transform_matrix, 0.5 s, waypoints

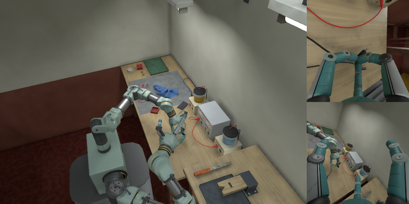R 394 -86 485, 61 79 -7, 79 -61 -1, 142, tips 0 -82 147, 71 41 147, -71 41 147. L 533 164 87, 28 -51 -81, 40 -71 58, 2, tips 0 6 130, 10 -3 133, -9 -4 132. Base. Camera 149 -752 1285, 16 73 -67, 96 -28 -8
right matrix: 0.053 0.791 0.609 0.394 0.050 -0.611 0.790 -0.086 0.997 -0.011 -0.072 0.485; gripper: 0.142; thumb: 0.000 -0.082 0.147; index: 0.071 0.041 0.147; middle: -0.071 0.041 0.147
left matrix: 0.872 0.398 0.285 0.533 0.490 -0.710 -0.507 0.164 0.000 0.581 -0.814 0.087; gripper: 0.002; thumb: 0.000 0.006 0.130; index: 0.010 -0.003 0.133; middle: -0.009 -0.004 0.132
base: 0.000 0.000 0.000

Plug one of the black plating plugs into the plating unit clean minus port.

left matrix: 0.404 0.724 0.559 0.571 0.915 -0.317 -0.251 0.209 -0.005 0.612 -0.791 0.088; gripper: 0.000; index: 0.002 -0.001 0.128; middle: -0.002 -0.001 0.127
